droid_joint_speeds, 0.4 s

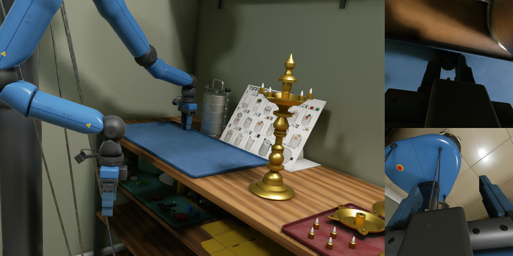R joints 0 -36 111 0 -74 0, 190 -216 815, 0 0 -100, 0 -100 0, 94. L joints 43 38 36 0 -73 -12, 481 588 862, 0 1 -100, 51 -86 -1, 26. Torso joints 809. Base. Camera 281 -1242 1308, 12 96 -24, 99 -11 8

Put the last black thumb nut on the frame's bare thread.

[0.00, 0.00, 0.00, 0.00, 0.00, 0.00, 0.00, 0.00, 0.01, -0.01, 0.00, 0.01, 0.00, 0.79, 0.000, 0.000, 0.000, 0.000]
